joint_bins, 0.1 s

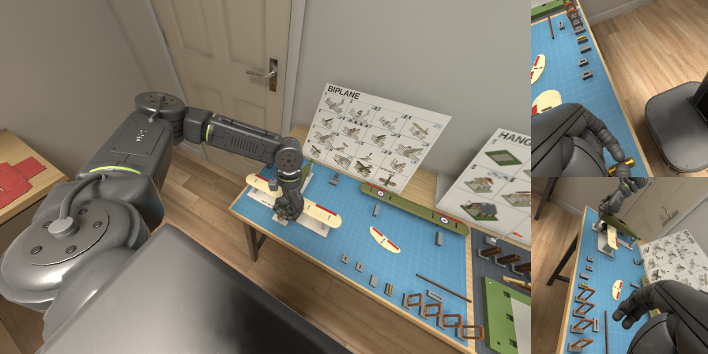R joints 72 114 -81 113 129 -66 -72, 301 -450 1045, 0 0 -100, 50 87 0, 50, tips 13 8 104, 20 70 105, 5 70 105, -8 34 55, -18 33 50. L joints 79 47 -101 113 95 -68 -11, 355 134 914, -37 36 -86, -9 90 42, 0, tips 14 -30 90, 16 -46 92, 5 -38 54, -9 -35 48, -18 -34 44. Torso joints 773. Base. Head 32 53. Camera 116 38 1436, 52 32 -79, 52 -85 0

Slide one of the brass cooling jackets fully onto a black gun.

128 128 128 128 128 128 128 159 128 128 128 128 128 128 128 128 128 128 128 128 128 128 128 131 124 125 130 121 124 136 1 128 128 128 128 128 128 128 128 128 128 128 128 128 128 128 128 128 128 128 128 128
